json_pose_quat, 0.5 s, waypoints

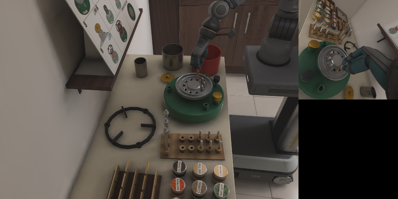R 406 232 174, 1 0 -100, 63 77 0, 0, tips 13 32 104, 21 43 105, 5 45 105. Base. Camera 427 1001 775, 17 -68 -71, -98 -16 -9
{"arm": {"position": [0.406, 0.232, 0.174], "rotation": [0.002, 0.337, 0.941, 0.002], "gripper": 0.000, "thumb": [0.013, 0.032, 0.104], "index": [0.021, 0.043, 0.105], "middle": [0.005, 0.045, 0.105]}, "base": [0.000, 0.000, 0.000]}

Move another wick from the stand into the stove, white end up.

{"arm": {"position": [0.408, 0.234, 0.159], "thumb": [0.013, 0.034, 0.104], "index": [0.020, 0.042, 0.105], "middle": [0.005, 0.043, 0.104]}}
